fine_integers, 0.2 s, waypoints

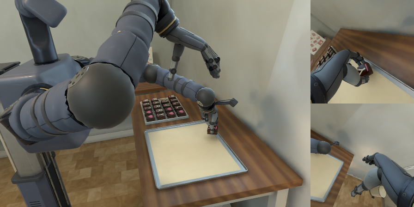R 489 -142 407, 0 0 -100, 100 0 0, 96, tips 15 -12 123, 21 106 124, 4 106 125, -13 107 122, -28 104 102. L 627 138 57, 0 0 -100, -38 -93 0, 38, tips 15 -20 125, 24 -73 125, 6 -74 125, -10 -41 61, -21 -40 55. Camera 374 -742 601, 1 91 -41, 99 -5 -10
48926,-14199,40749,-22206,-22204,0,9600,1493,-1202,12307,2112,10564,12424,394,10633,12533,-1256,10667,12163,-2815,10435,10223,62685,13842,5655,30821,-6068,26,3806,1517,-2011,12450,2413,-7283,12505,623,-7350,12515,-977,-4100,6120,-2129,-4037,5497

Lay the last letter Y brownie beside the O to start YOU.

48898,-14119,40754,-22216,-22204,5,9600,1492,-1200,12307,2112,10562,12425,393,10631,12533,-1256,10666,12164,-2816,10434,10224,61419,17208,7338,30135,-8863,21,2242,1527,-2296,12357,2313,-6887,12506,623,-7054,12415,-977,-4100,6020,-2094,-4035,5478
